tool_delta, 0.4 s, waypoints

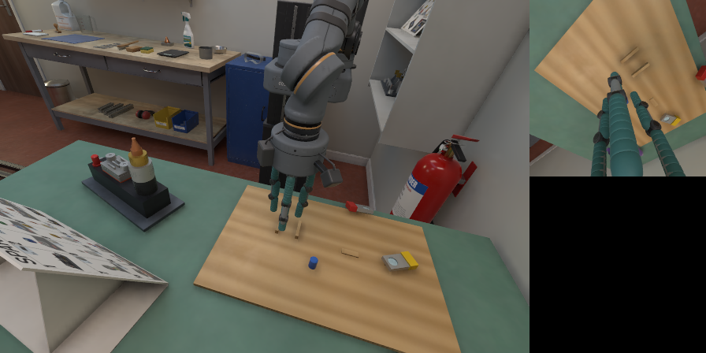R 76 388 389, -1 100 1, 23 0 97, 50. Base. Camera 507, 5 60 80, 100 -8 0

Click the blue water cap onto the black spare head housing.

R416464555501499499500 B500500500
